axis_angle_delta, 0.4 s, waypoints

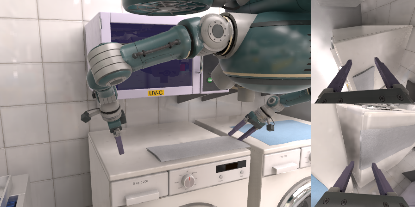R 398 -215 23, 50 48 -72, 0 83 55, 54. L 341 348 90, 45 -24 -86, 88 0 47, 71. Camera -519 545 394, 91 -36 -18, -37 -93 -1

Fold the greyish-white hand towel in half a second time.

right position: -0.1 1.5 -1.5; rotation: 1.00 -0.01 0.00 9.2; gripper: 5.1
left position: 0.0 0.0 0.0
